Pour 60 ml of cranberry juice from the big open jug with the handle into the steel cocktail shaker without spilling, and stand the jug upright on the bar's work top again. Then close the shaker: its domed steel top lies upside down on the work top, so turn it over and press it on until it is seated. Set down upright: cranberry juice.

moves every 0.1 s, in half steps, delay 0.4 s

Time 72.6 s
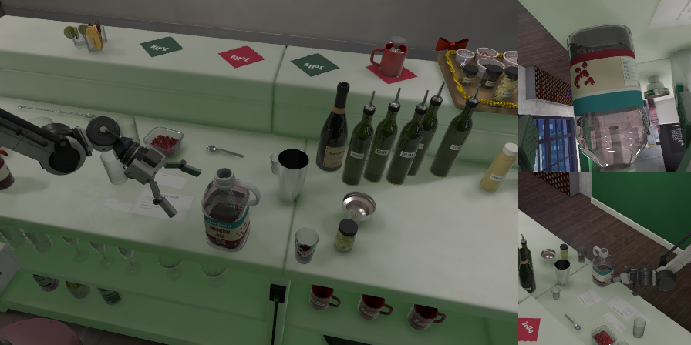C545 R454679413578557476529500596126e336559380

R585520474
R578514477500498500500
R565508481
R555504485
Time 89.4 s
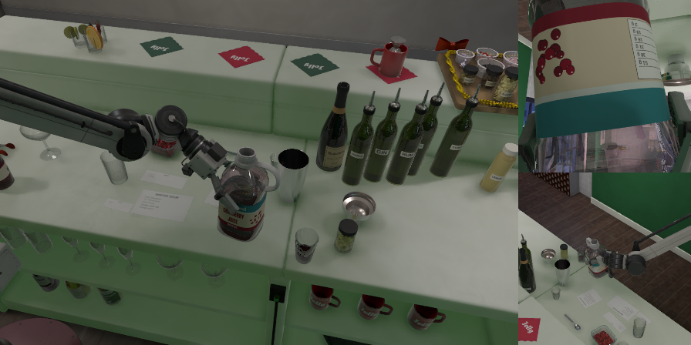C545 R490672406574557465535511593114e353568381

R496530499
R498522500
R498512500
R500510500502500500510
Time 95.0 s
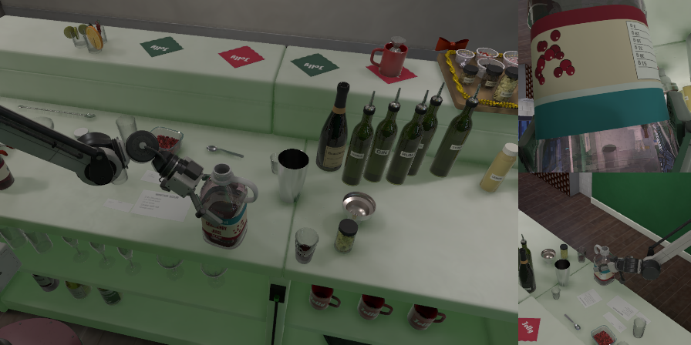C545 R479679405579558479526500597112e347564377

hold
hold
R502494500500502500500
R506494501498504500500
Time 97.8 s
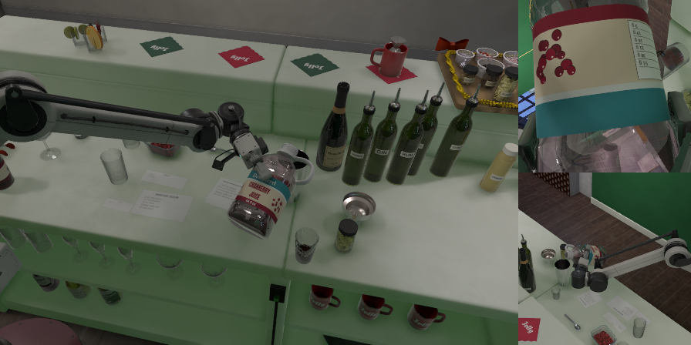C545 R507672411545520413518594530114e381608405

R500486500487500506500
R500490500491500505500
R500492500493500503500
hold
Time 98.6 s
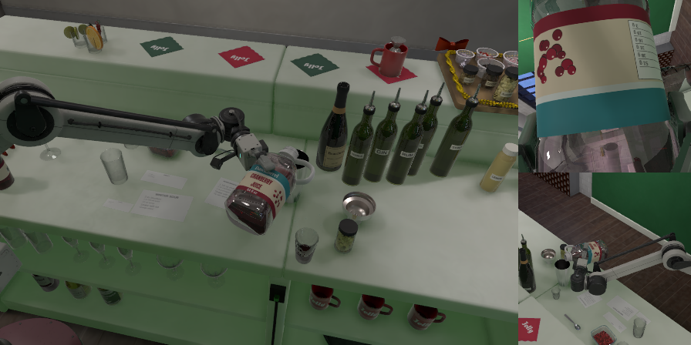C545 R506668410543507410507599511114e383611406

hold
hold
hold
hold
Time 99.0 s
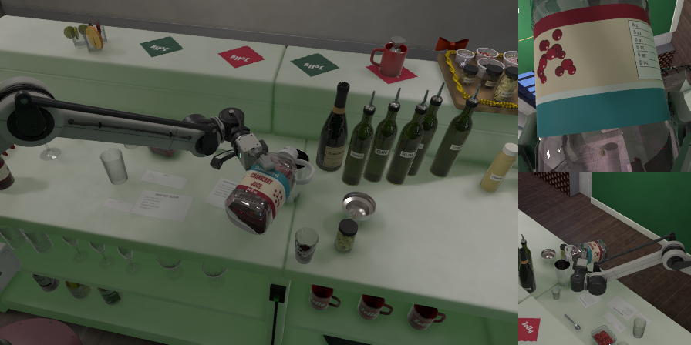C545 R506668410543506410506599510114e383611406

hold
hold
hold
hold
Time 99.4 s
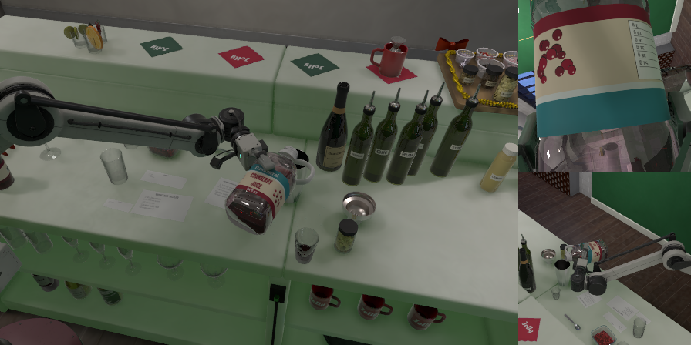C545 R506668410543506410506599510114e383611406

hold
hold
hold
hold
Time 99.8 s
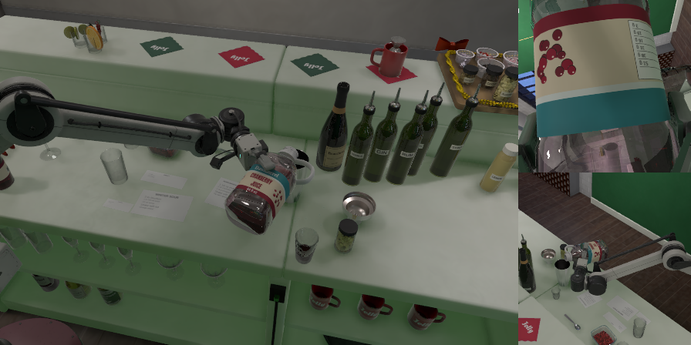C545 R506668410543506410506599510114e383611406

hold
hold
hold
hold
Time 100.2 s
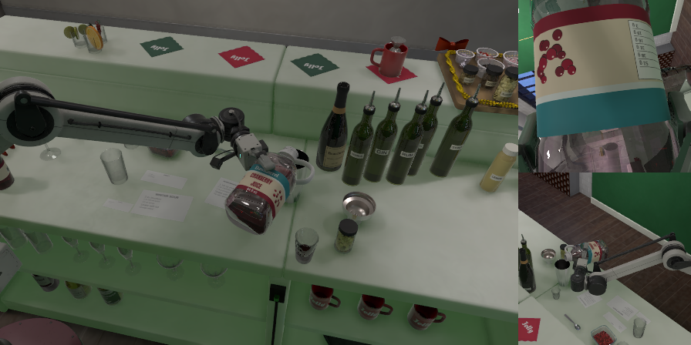C545 R506668410543506410506599510114e383611406

hold
hold
R500494502496498501500
hold
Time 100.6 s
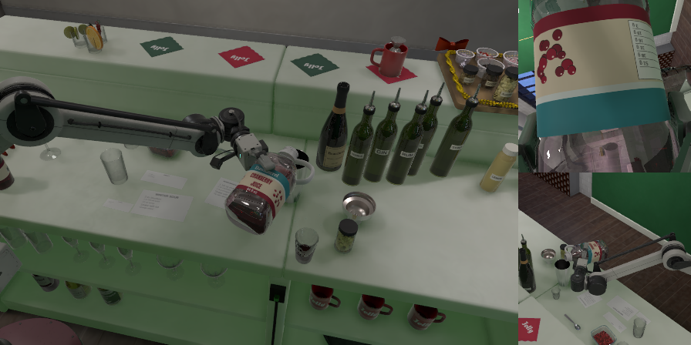C545 R506668410543506410506599510114e383611406

R498492502493498503500
R498490502491500505500
R498488500491500505500
R500486500489500507500
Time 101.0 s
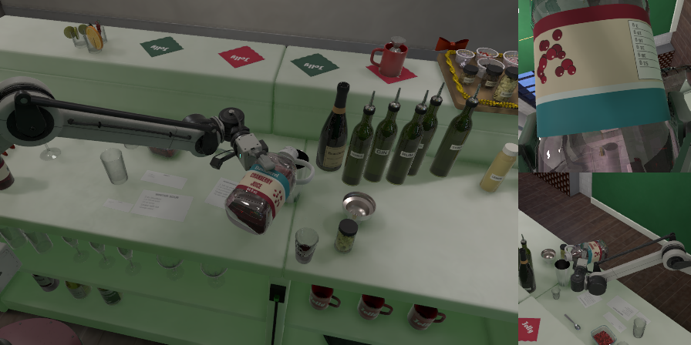C545 R506668410543506410506599510114e383611406

R500488500489500507500
R500488500489500505500
R500490502491500505500
R500490502
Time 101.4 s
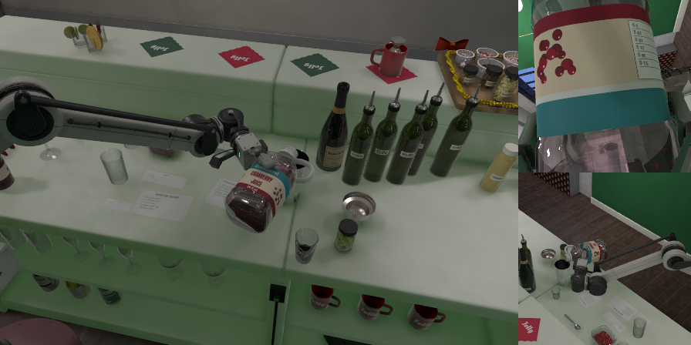C545 R506667411544504410504600506114e383611406

hold
R500494500
hold
R498498500
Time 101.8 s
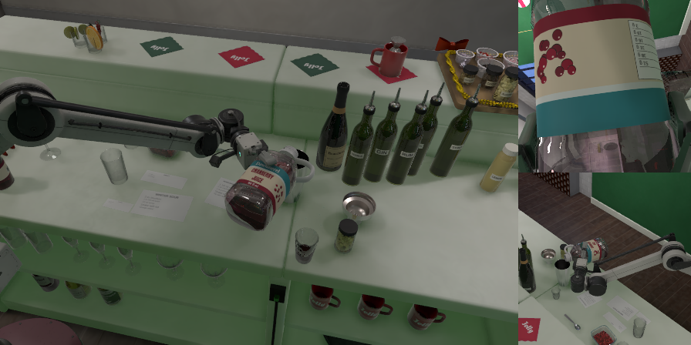C545 R506665411544501410501600501114e383612406

R498500500502500498500
R498504500505500497500
R498506498507500495500
R498508498509500495500
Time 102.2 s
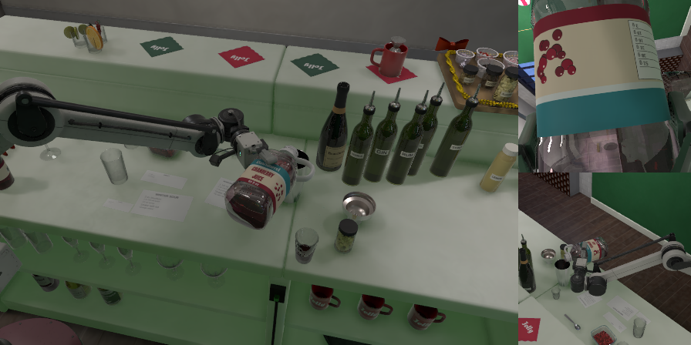C545 R506665411544500410500600501114e383612406

R498508498509500495500
R500506500509500495500
R500504500507500495500
hold
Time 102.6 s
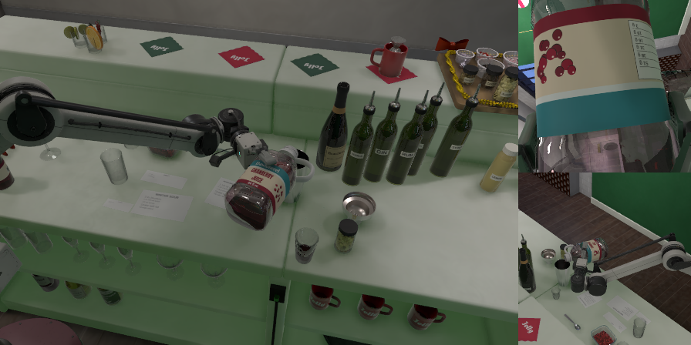C545 R506666411544502410502600504114e383612406

hold
hold
hold
hold
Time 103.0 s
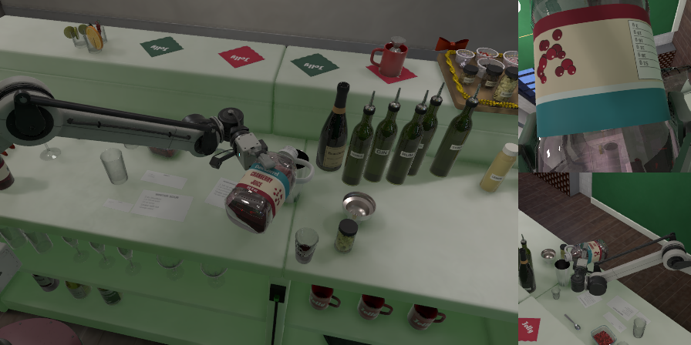C545 R506668411544506410506599509114e382611406

hold
hold
hold
hold
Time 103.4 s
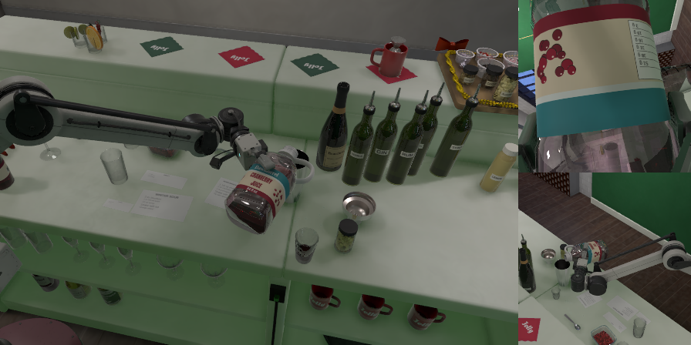C545 R506668411544506410506599510114e382611406

hold
hold
hold
hold
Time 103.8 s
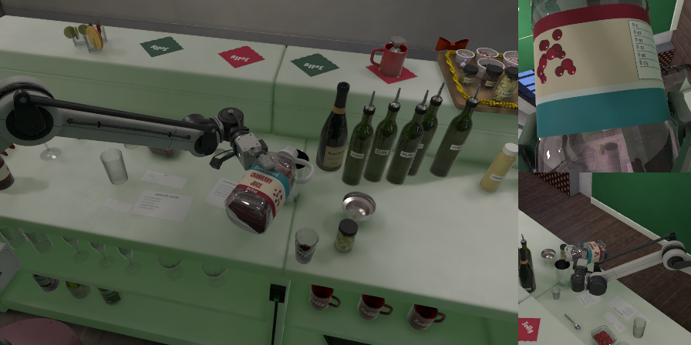C545 R506668411544506410506599510114e382611406

hold
hold
hold
R498500500500500500500
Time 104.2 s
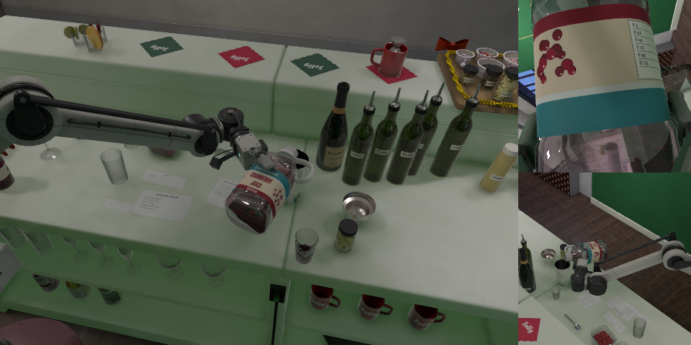C545 R506668411544506410506599510114e382611406

R498504500505500497500
R500510500511500493500
R500514502518500490500
R502516502524500487500
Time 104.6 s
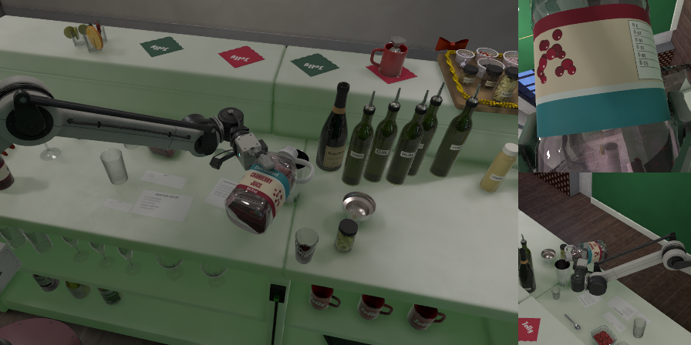C545 R506668411544506410506599510114e382611406

R501516504526500486500
R501510504529500484500
R501502506529500484500
R503496508529500484500
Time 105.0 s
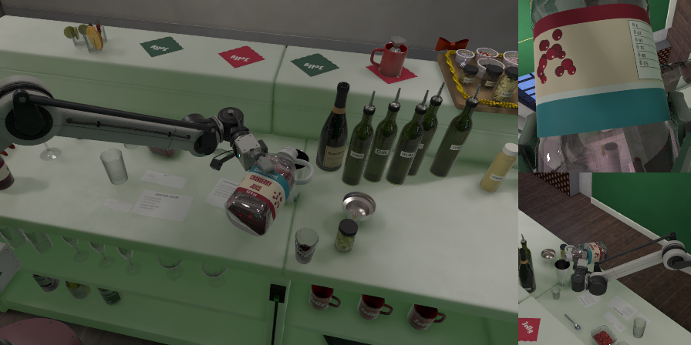C545 R506670411544511411510598517114e382610406

R505492509529500484500
R505492509529502482500
R501492504533502480500
R497494495537502479500
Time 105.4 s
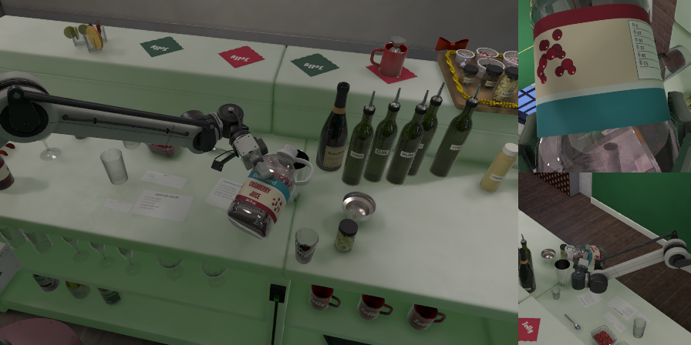C545 R507672412546522414519592534114e381607404

R490492484544500476500
R485488476548500472500
R478484471550498473500
R468484471550496473500
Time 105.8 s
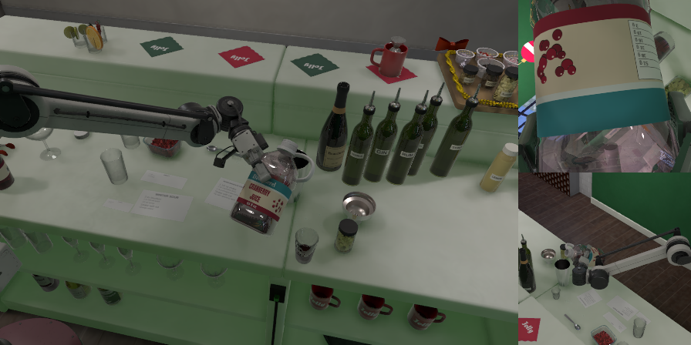C545 R508672413548532419529582550114e378601402

R457486476550492473500
R444494482550488475500
R433500489550484477500
R422506491549478479500
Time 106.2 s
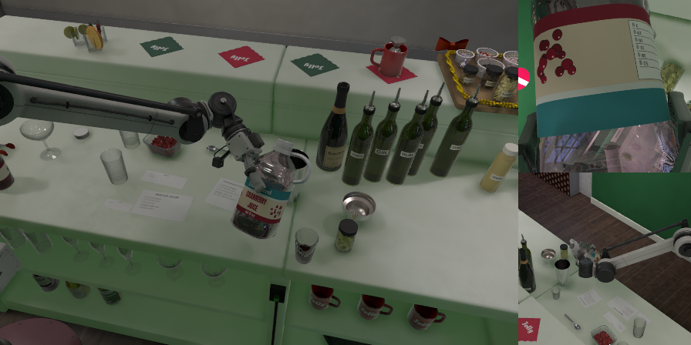C545 R506670409555546430540559570114e371588395

R414512494547476480500
R408520491541474484500
R410530491534474487500
R430542494521480491500
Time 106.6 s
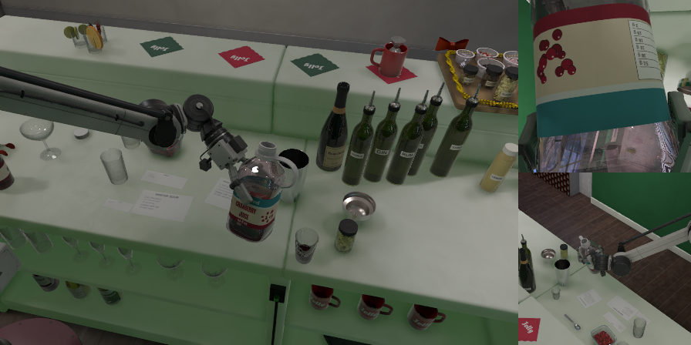C545 R497670406567554449541530586114e359573386

R454550496511488495500
R478550499
R492542499500498500500
R496530499
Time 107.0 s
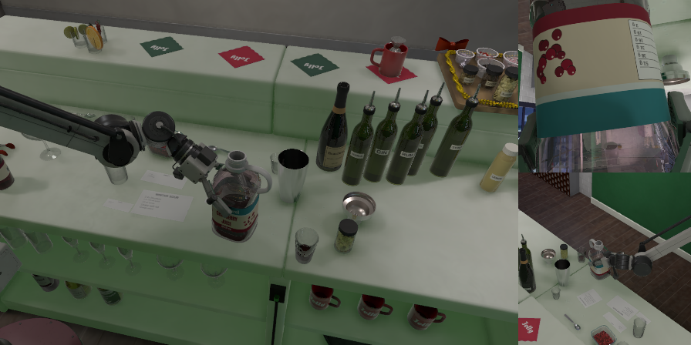C545 R483674405578556473530504595113e348564378

R498522500
hold
R498508500502500500510
hold
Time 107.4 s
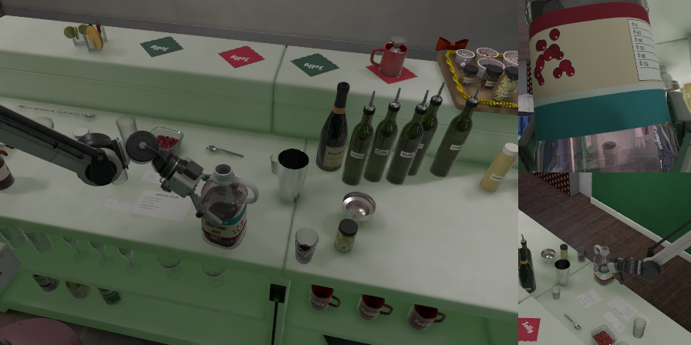C545 R480682405580556477526501596112e351566379

hold
hold
hold
hold
